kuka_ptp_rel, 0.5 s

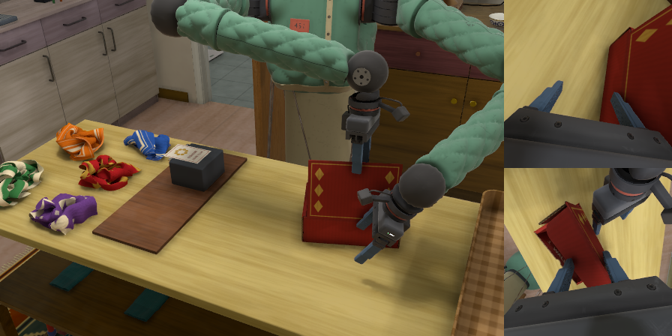R joints 102 9 -102 87 -84 79 0, 795 185 206, 11 1 -99, 97 -23 10, 54. L joints 82 41 -93 78 -63 71 -58, 895 200 63, -14 -51 -85, -99 -1 17, 90. Torso joints 599. Base. Camera 1838 185 825, -83 -20 -52, -21 98 -4

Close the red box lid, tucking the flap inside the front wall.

R: PTP_REL {A1 -0.89, A2 1.14, A3 -3.09, A4 9.17, A5 -8.72, A6 -4.30, A7 -4.50}
R: GRIP(54.7)
L: PTP_REL {A1 -0.06, A2 -0.10, A3 0.01, A4 -0.24, A5 0.06, A6 0.07, A7 -0.13}
